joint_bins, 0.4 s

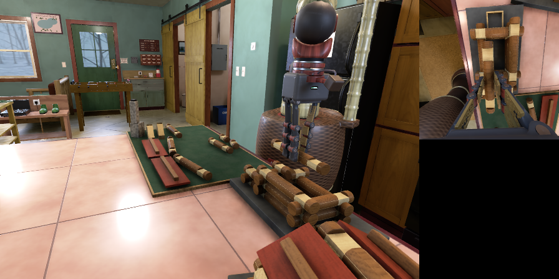R joints -27 13 29 89 -1 49 141, 537 262 132, 0 -1 -100, 92 -39 0, 24. Torso joints 293. Camera 1075 524 331, -66 -69 -30, -73 68 1

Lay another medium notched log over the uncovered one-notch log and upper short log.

114 143 126 114 130 127 139 0 128
